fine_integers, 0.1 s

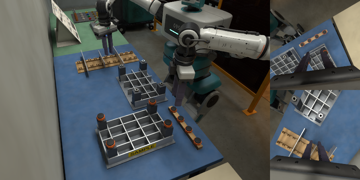R 427 -258 134, -1 5 -100, 97 25 1, 24. L 375 312 193, -1 -1 -100, 47 88 -1, 48. Base. Camera 777 705 687, -37 -67 -64, -87 48 0
42685,-25762,13434,-18979,-24567,-602,2365,37480,31226,19285,-7661,-30406,140,4793,0,0,0

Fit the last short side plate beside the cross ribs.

43171,-31223,13334,-21116,-23095,-334,2365,37491,31208,19250,-7659,-30402,121,4793,-10,3,-4
